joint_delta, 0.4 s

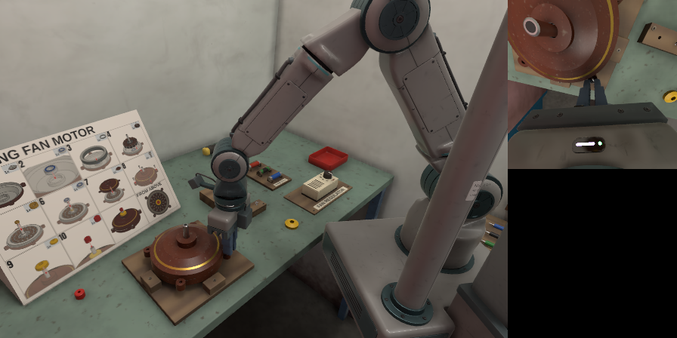R joints -81 31 1 113 1 36 24, 124 459 66, -1 0 -100, 84 -54 -1, 7. Torso joints 514. Camera -416 515 590, 85 -16 -51, -16 -99 5

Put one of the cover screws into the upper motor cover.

R500501500499500500500510
